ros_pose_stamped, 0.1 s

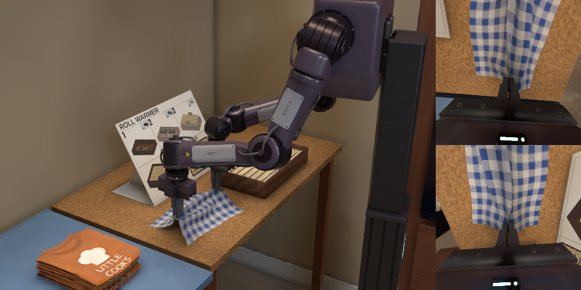R 444 5 67, 3 0 -100, 98 -19 3, 2. L 485 215 69, 3 -1 -100, -98 19 -3, 2. Base. Camera -228 1627 1002, 35 -84 -41, -93 -38 0
right_pose: {position: {x: 0.4442, y: 0.0049, z: 0.0665}, orientation: {x: 0.773, y: 0.635, z: 0.009, w: 0.010}}
right_gripper: {position: 0.0020}
left_pose: {position: {x: 0.4851, y: 0.2154, z: 0.0691}, orientation: {x: -0.637, y: 0.771, z: -0.012, w: 0.008}}
left_gripper: {position: 0.0021}
base: {forward: 0.0000, left: 0.0000, turn_left: 0.000}

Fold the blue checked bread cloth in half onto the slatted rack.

right_pose: {position: {x: 0.4537, y: 0.0035, z: 0.1099}, orientation: {x: 0.772, y: 0.634, z: 0.036, w: 0.041}}
right_gripper: {position: 0.0032}
left_pose: {position: {x: 0.4947, y: 0.2139, z: 0.1121}, orientation: {x: -0.636, y: 0.770, z: -0.043, w: 0.034}}
left_gripper: {position: 0.0030}
base: {forward: -0.0001, left: -0.0001, turn_left: 0.000}
